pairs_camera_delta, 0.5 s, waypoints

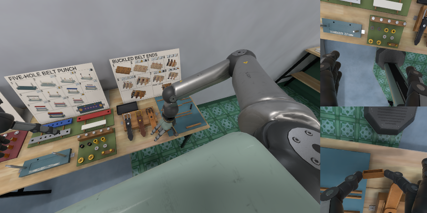R 42 152 690, -3 60 80, -86 39 -32, 40, tips 0 -30 145, 23 94 136, 0 28 146, -23 93 136. L -443 110 359, 0 59 81, 93 -30 22, 126, tips 0 76 145, 23 -74 147, 0 -74 147, -23 -74 147. Base. Head -22 54. Camera 703, 0 -59 -81

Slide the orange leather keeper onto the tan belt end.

R: position x=-62 y=+26 z=-13 rotation rx=+0.0 ry=+7.4 rz=+10.7 grip=-15 thumb thumb_x=+0 thumb_y=+3 thumb_z=+0 index index_x=+0 index_y=-1 index_z=+0 middle middle_x=+0 middle_y=-4 middle_z=-1 ring ring_x=+0 ring_y=+0 ring_z=+0 | L: position x=-1 y=+0 z=+0 | base forward=+0 left=+0 turn_left=+0.0 | head pan=+0.1 tilt=+0.1
